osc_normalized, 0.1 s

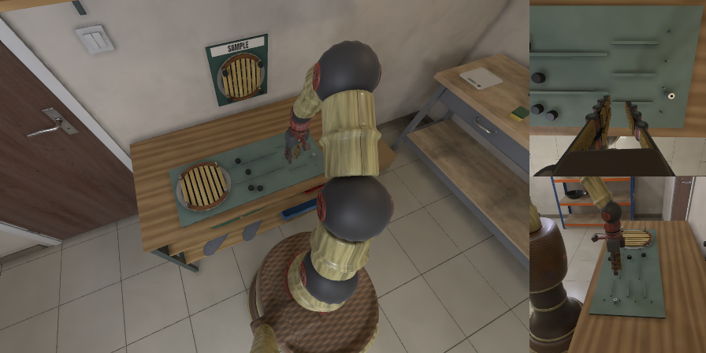R 538 -210 96, 1 1 -100, 2 -100 -1, 29. Camera 39 161 938, 46 -21 -86, -41 -91 0

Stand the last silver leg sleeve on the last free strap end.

[0.004, -0.143, 0.001, -0.006, 0.002, 0.104, 0.57]
